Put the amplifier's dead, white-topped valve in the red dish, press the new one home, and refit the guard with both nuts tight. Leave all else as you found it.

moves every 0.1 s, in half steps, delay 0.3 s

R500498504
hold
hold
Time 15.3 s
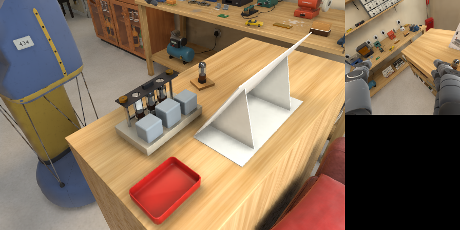C540 R474557536581546535514543411152t500408677i515590678m485590678e409511399

R498500502
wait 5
R500498502500502502500t500501500i500499500m500499500
R502500492508508508500t500509500i500491500m500491500e486484490
R502504478518516518500t500512500i500488500m500488500e470468480
R504508462532530534500t500511499i500489499m500489499e474482474
R508510450544542546500t500508499i500490499m500490499e470480474
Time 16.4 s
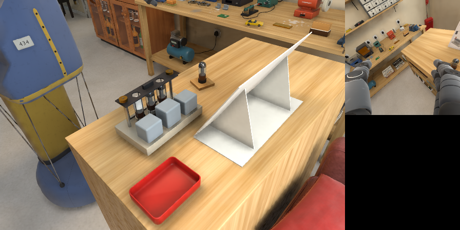C540 R475558535581548534510546412152t500411677i515587679m485587679e407509399

R512512446546550548500t500507500i500489500m500489500e468470476
R510510448544554546500t500506500i500488500m500488500e480484482
R510512448542558546500t500506500i500488500m500488500e494504486
R512514444542566548500t500507500i500488500m500488500e490494492
R512514442542570544500t500508500i500488500m500488500e460446498
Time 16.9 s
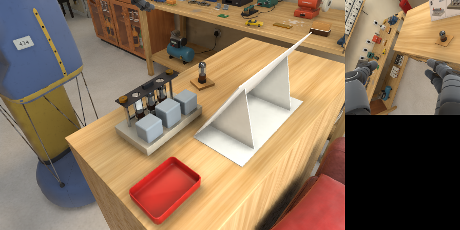C540 R476561521571565526458569441119t500427677i515568678m485568678e400502394

R510514440542576538500t500509500i500488500m500488500e440422500
R508512436544580530500t500509500i500488497m500488497e452452490
R508514434548582522500t500509500i500488492m500488492e480504470
R512518430550586518500t500509500i500487486m500487486e496532458
R512520432550586514500t500509500i500488486m500488486e500540456
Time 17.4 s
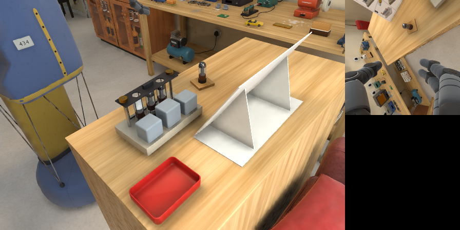C540 R479566504557581515418555515088t500439677i515549677m485549677e390492392

R512520436548586512500t500510496i500489490m500489490e498538460
R510516438548584512500t500512490i500497495m500497495e478506468
R508516438546582510500t500512486i500498499m500498499e472498472
R508514436546584508500t500513486i500498500m500498500e482516466
R510518436544584510500t500510491e476500476
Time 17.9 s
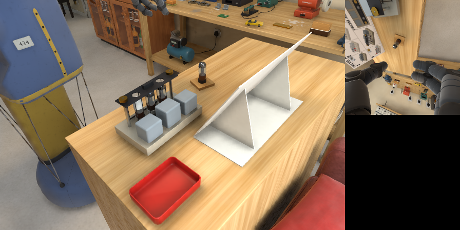C540 R482572485555583509457519589054t500455673i515531660m485531660e387498381

R512518432544584520500t500504500i500498499e462462496
R512516432542586528500t500494505i500499500e468460504
R514514430538586534500t500499499e488472514
R516518426534588540500t500502497e498472526
R516516426526590540500e506466542
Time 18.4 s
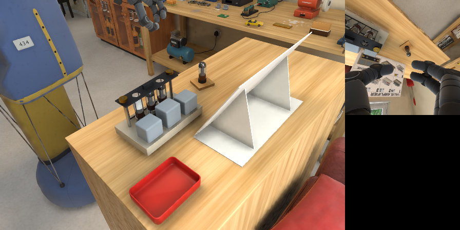C540 R485577466547588503536478591041t500466662i515529660m485529660e379493378

R516518430520590540500t500503499e516462560
R514522442512588538500t500503499e524460574
R510526456506578534500e538480570
R506528476502558524500e536494554
R504522490498534514500e524496538
